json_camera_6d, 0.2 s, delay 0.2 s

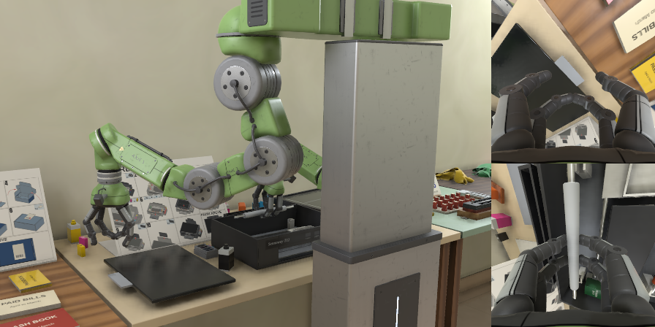R 64 163 1774, -20 86 46, 52 49 -70, 10, tips 18 -13 146, 18 13 145, -18 14 145, -18 -13 145. L -342 194 1355, 0 99 17, -99 -2 13, 66, tips 18 41 146, 18 -41 146, -18 -5 139, -18 5 139. Base. Camera 567, 0 -99 -17
{"right": {"position": [0.064, 0.163, 1.774], "rotation": [0.832, -0.103, 0.546, 0.519, 0.492, -0.699], "gripper": 0.010, "thumb": [0.018, -0.013, 0.146], "index": [0.018, 0.013, 0.145], "middle": [-0.018, 0.014, 0.145], "ring": [-0.018, -0.013, 0.145]}, "left": {"position": [-0.342, 0.194, 1.355], "rotation": [-0.129, 0.171, -0.977, -0.992, -0.020, 0.128], "gripper": 0.066, "thumb": [0.018, 0.041, 0.146], "index": [0.018, -0.041, 0.146], "middle": [-0.018, -0.005, 0.139], "ring": [-0.018, 0.005, 0.139]}, "base": [0.000, 0.000, 0.000]}

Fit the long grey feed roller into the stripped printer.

{"right": {"position": [0.062, 0.194, 1.778], "rotation": [0.827, -0.101, 0.553, 0.523, 0.501, -0.690], "gripper": 0.000, "thumb": [0.018, 0.008, 0.135], "index": [0.018, -0.015, 0.130], "middle": [-0.018, -0.015, 0.130], "ring": [-0.018, 0.015, 0.130]}, "left": {"position": [-0.341, 0.194, 1.354], "rotation": [-0.129, 0.170, -0.977, -0.992, -0.021, 0.127], "gripper": 0.066, "thumb": [0.019, 0.041, 0.146], "index": [0.018, -0.041, 0.147], "middle": [-0.018, 0.015, 0.126], "ring": [-0.018, -0.015, 0.126]}, "base": [0.000, 0.000, 0.000]}
